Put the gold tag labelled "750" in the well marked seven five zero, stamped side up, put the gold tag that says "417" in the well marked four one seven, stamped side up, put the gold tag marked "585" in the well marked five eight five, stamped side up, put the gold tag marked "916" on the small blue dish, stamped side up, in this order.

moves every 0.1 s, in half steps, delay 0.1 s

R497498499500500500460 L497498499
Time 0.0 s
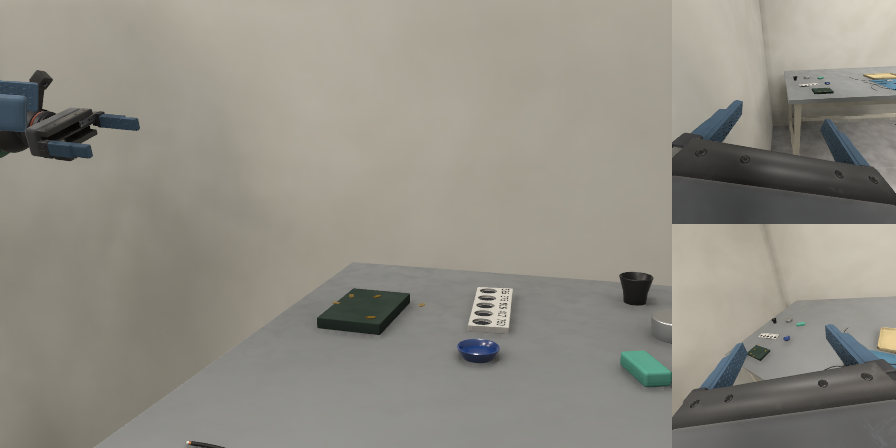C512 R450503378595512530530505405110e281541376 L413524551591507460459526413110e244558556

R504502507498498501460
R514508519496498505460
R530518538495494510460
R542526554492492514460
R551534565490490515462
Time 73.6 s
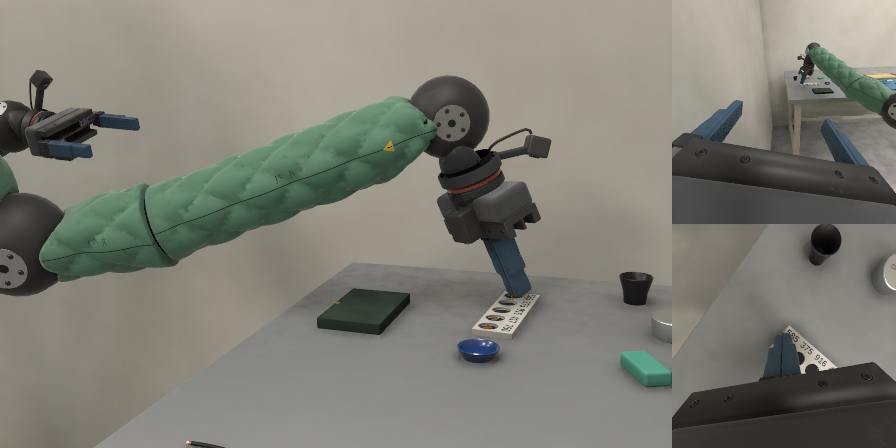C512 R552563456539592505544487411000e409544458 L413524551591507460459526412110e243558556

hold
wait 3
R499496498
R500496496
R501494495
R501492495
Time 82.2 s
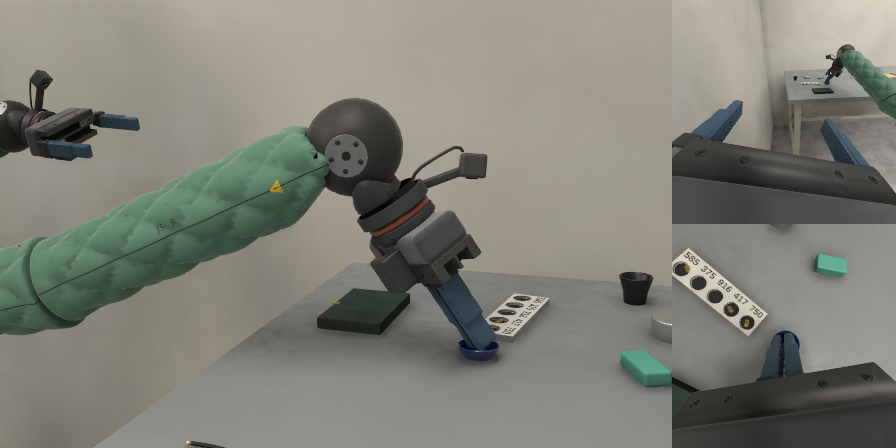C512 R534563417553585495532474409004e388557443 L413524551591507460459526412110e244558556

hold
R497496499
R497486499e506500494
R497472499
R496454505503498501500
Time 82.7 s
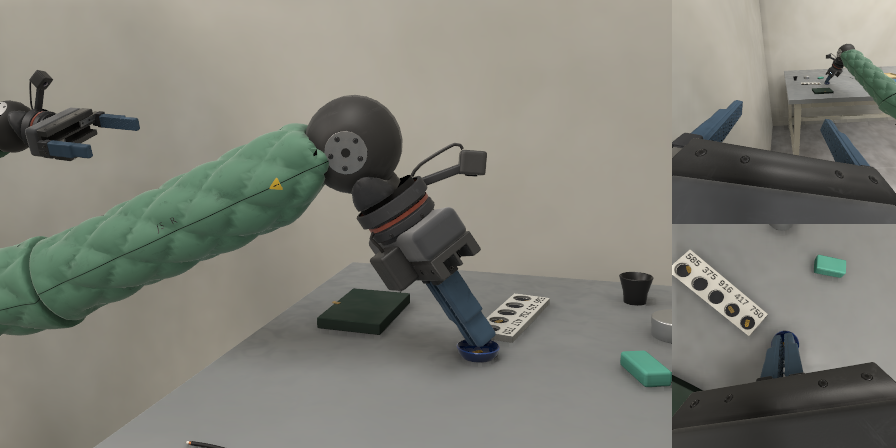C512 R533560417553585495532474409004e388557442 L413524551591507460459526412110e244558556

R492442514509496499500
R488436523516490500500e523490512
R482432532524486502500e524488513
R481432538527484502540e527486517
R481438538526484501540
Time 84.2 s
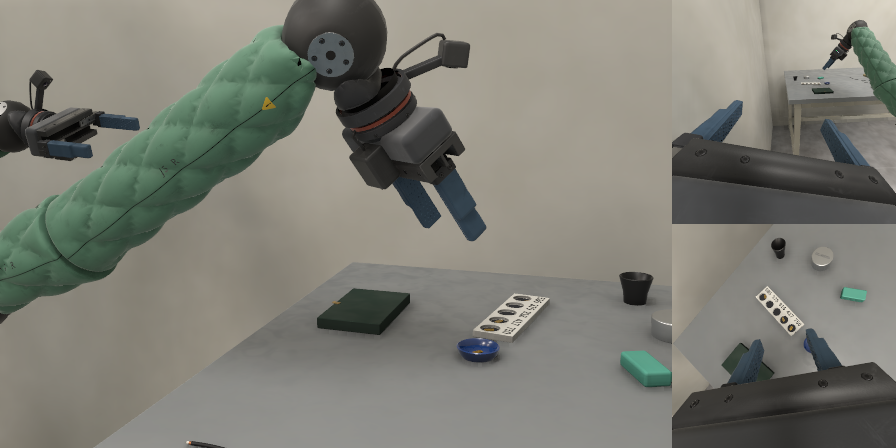C512 R528537428550582527548500412060e397552449 L413524551591507460459526412110e243558556

hold
hold
hold
hold
hold
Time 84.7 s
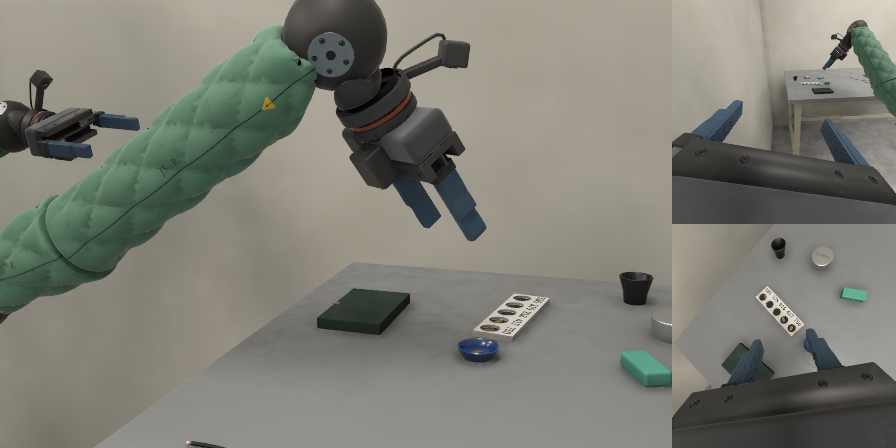C512 R528537428550582527548500412060e397552449 L413524551591507460459526412110e243558556

done
